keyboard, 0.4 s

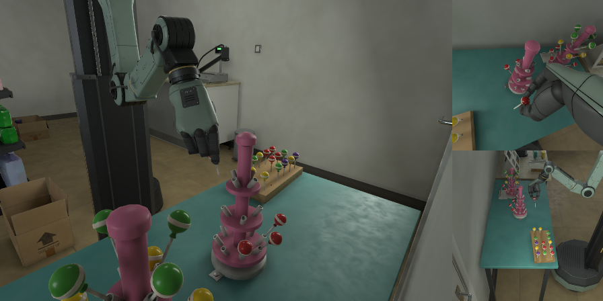R -22 211 548, 21 92 34, 17 31 -94, 11, tips 20 34 148, 21 74 150, 8 54 76, -14 51 67. Base. Camera 418, 1 35 94, 100 -3 0

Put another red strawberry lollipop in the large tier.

> a23 f20 s107 i4 e6 l4 x11
